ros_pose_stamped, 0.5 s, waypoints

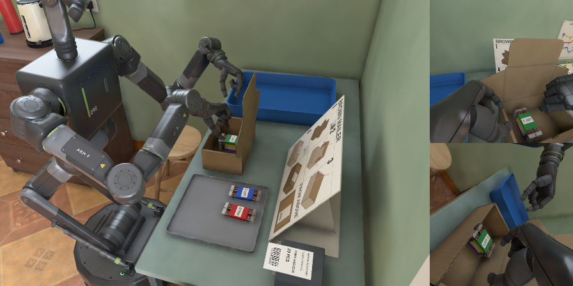R 490 105 909, 49 0 -87, 0 100 0, 37, tips 15 11 124, 15 82 125, 6 43 74, -10 40 66, -22 39 60. L 471 273 958, 10 -67 -74, -99 0 -14, 15, tips 15 -26 125, 15 -68 125, 6 -44 74, -10 -40 66, -21 -39 60. Base. Camera 770 -780 1617, -26 73 -63, 95 30 -5
right_pose: {position: {x: 0.4897, y: 0.1046, z: 0.9085}, orientation: {x: 0.001, y: 0.967, z: 0.001, w: 0.253}}
right_gripper: {position: 0.0369}
right_thumb: {thumb_x: 0.0153, thumb_y: 0.0110, thumb_z: 0.1241}
right_index: {index_x: 0.0153, index_y: 0.0823, index_z: 0.1254}
right_middle: {middle_x: 0.0064, middle_y: 0.0434, middle_z: 0.0742}
right_ring: {ring_x: -0.0098, ring_y: 0.0400, ring_z: 0.0659}
right_little: {little_x: -0.0216, little_y: 0.0395, little_z: 0.0596}
left_pose: {position: {x: 0.4710, y: 0.2730, z: 0.9576}, orientation: {x: 0.641, y: -0.676, z: 0.299, w: 0.208}}
left_gripper: {position: 0.0151}
left_thumb: {thumb_x: 0.0148, thumb_y: -0.0256, thumb_z: 0.1248}
left_index: {index_x: 0.0152, index_y: -0.0678, index_z: 0.1255}
left_middle: {middle_x: 0.0063, middle_y: -0.0435, middle_z: 0.0742}
left_ring: {ring_x: -0.0099, ring_y: -0.0404, ring_z: 0.0659}
left_little: {little_x: -0.0214, little_y: -0.0393, little_z: 0.0598}
base: {forward: 0.0000, left: 0.0000, turn_left: 0.000}

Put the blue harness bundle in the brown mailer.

right_pose: {position: {x: 0.4939, y: -0.0789, z: 0.8999}, orientation: {x: -0.004, y: 0.966, z: 0.000, w: 0.258}}
right_gripper: {position: 0.0373}
right_thumb: {thumb_x: 0.0152, thumb_y: 0.0107, thumb_z: 0.1242}
right_middle: {middle_x: 0.0064, middle_y: 0.0435, middle_z: 0.0743}
right_ring: {ring_x: -0.0098, ring_y: 0.0399, ring_z: 0.0659}
right_little: {little_x: -0.0213, little_y: 0.0395, little_z: 0.0590}
left_pose: {position: {x: 0.4709, y: 0.2723, z: 0.9581}, orientation: {x: 0.641, y: -0.676, z: 0.298, w: 0.207}}
left_gripper: {position: 0.0150}
left_thumb: {thumb_x: 0.0147, thumb_y: -0.0255, thumb_z: 0.1248}
left_index: {index_x: 0.0144, index_y: -0.0679, index_z: 0.1257}
left_middle: {middle_x: 0.0062, middle_y: -0.0435, middle_z: 0.0740}
left_little: {little_x: -0.0211, little_y: -0.0393, little_z: 0.0599}
